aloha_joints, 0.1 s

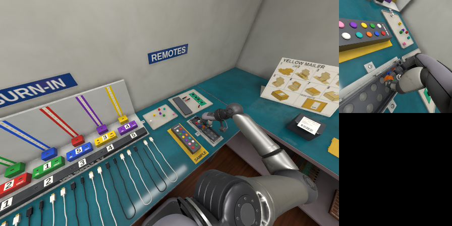R joints 126 128 63 111 -90 -67 -32, 319 -449 53, 0 0 -100, 96 28 0, 2, tips 12 28 105, 13 49 106, 6 37 58, -8 35 51. Torso joints 717. Base. Head -36 47. Camera 114 -50 590, 55 -40 -73, -59 -81 0
[2.194, 2.234, 1.095, 1.942, -1.577, -1.175, -0.556, 0.03, 0.012, 0.028, 0.105, 0.013, 0.049, 0.106, 0.006, 0.037, 0.058, -0.008, 0.035, 0.051, 0.717, 0.000, 0.000, 0.000, -0.630, 0.817]

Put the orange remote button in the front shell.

[2.195, 2.227, 1.092, 1.940, -1.579, -1.173, -0.551, 0.00, 0.013, 0.034, 0.103, 0.014, 0.043, 0.104, 0.006, 0.037, 0.058, -0.008, 0.035, 0.051, 0.717, 0.000, 0.000, 0.000, -0.629, 0.817]
